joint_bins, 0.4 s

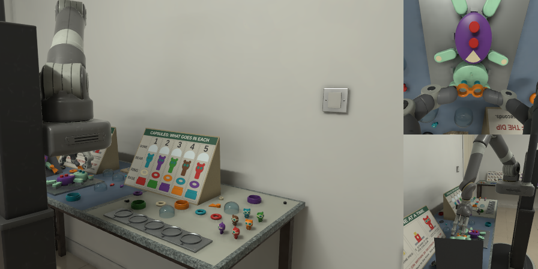R joints -58 45 4 111 -27 24 -21, 323 446 71, 10 3 -99, -9 100 2, 37, tips 0 -32 158, 30 115 165, 0 29 160, -30 116 164. Torso joints 855. Base. Camera -376 -929 441, 73 67 -15, 67 -74 1

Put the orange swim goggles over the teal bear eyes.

127 131 127 127 128 126 129 56 128 128 128 128 128 128 128 128 128 128 128 128 128 128 128 128
